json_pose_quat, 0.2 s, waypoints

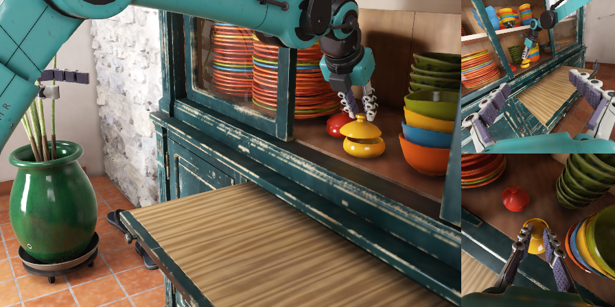R 836 0 214, 61 26 -75, 39 -92 0, 24. L 336 253 274, 77 -63 -7, -64 -77 -1, 116. Camera 130 -671 457, 48 81 -34, 86 -51 0
{"right": {"position": [0.836, 0.000, 0.214], "rotation": [0.072, -0.916, -0.186, -0.347], "gripper": 0.024}, "left": {"position": [0.336, 0.253, 0.274], "rotation": [0.227, 0.688, -0.250, 0.642], "gripper": 0.116}}

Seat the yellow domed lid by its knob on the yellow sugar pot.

{"right": {"position": [0.859, 0.009, 0.203], "rotation": [0.072, -0.915, -0.186, -0.351], "gripper": 0.000}, "left": {"position": [0.336, 0.253, 0.275], "rotation": [0.227, 0.687, -0.251, 0.643]}}
